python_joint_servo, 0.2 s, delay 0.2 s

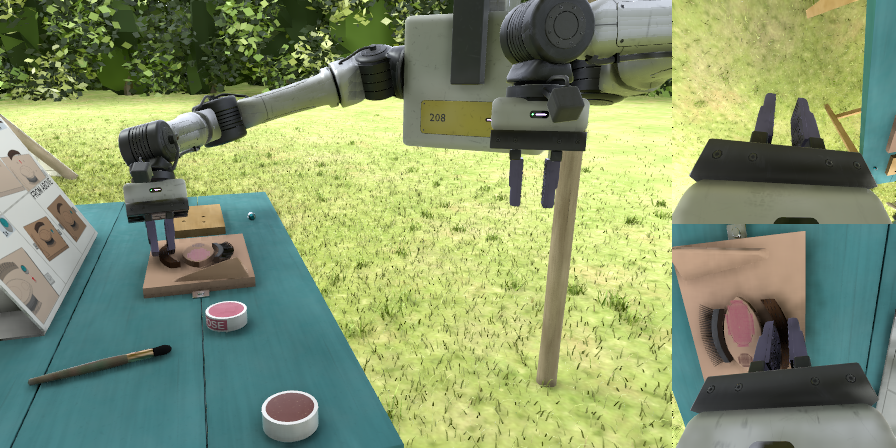R joints 66 49 -67 80 -92 65 -28, 644 -309 41, 30 39 -87, 79 -62 -1, 14. L joints 104 41 -102 91 -86 84 62, 596 244 179, 12 3 -99, 24 -97 0, 22. Torso joints 253. Base. Camera 1219 372 330, -82 -50 -29, -52 85 -1
right.servo_j([1.152, 0.858, -1.174, 1.389, -1.610, 1.129, -0.481])
right.gripper.move(0.014)
left.servo_j([1.823, 0.722, -1.783, 1.582, -1.496, 1.466, 1.091])
left.gripper.move(0.022)
torso.move(0.253)
base.move(0.000, 0.000, 0.000)

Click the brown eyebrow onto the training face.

right.servo_j([1.137, 0.853, -1.177, 1.379, -1.615, 1.113, -0.489])
right.gripper.move(0.000)
left.servo_j([1.823, 0.723, -1.783, 1.583, -1.496, 1.467, 1.091])
